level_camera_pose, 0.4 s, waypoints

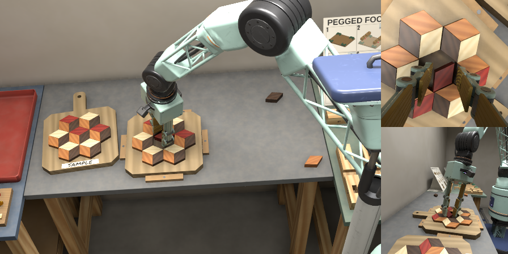R -186 1432 1207, -11 98 16, -52 -20 83, 46. Base. Camera 2285, -5 76 65, 100 6 0
R454858552489598516448480583046 B500500500

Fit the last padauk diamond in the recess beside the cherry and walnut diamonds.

R453858554
